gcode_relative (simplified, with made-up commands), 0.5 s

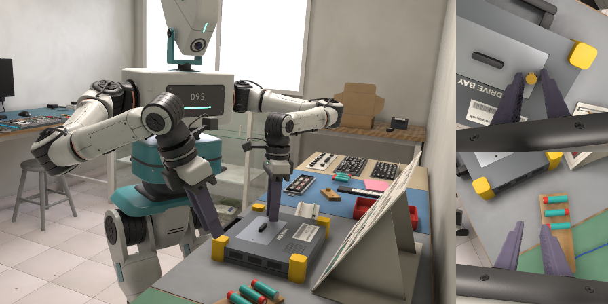R 547 -212 152, 4 42 -91, 99 -11 0, 28. L 390 109 59, 0 0 -100, -86 51 0, 28. Base. Camera 1172 -663 492, -77 59 -23, 60 80 5

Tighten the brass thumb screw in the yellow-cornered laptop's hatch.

T2 G91 G1 X0.0 Y-0.6 Z-0.1 A-0.1 B-0.2 C59.4 S28.1
